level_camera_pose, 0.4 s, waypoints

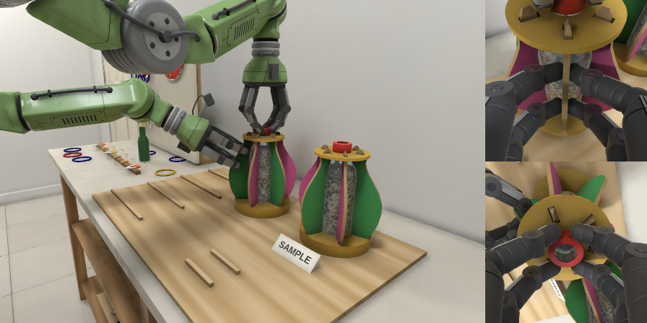R 48 112 697, 0 100 0, 94 0 33, 8, tips 19 -12 146, 18 12 146, -18 14 146, -18 -13 146. L -6 180 691, 86 50 7, 8 0 -100, 0, tips 18 7 145, 18 -8 146, -18 -8 146, -18 6 145. Base. Camera 1066, 0 27 96, 100 -1 0
R512528424500600500594500533008t500500500i500500500m500500500r500500500 L499545423586550507508500400000t500500500i500500500m500500500r500500500 B500500500

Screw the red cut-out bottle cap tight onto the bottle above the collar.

R512526424500600500592500540027t500491501i500509501m500507501r500492501 L498545423586550507508500400000t500473482i500539471m500539472r500463473
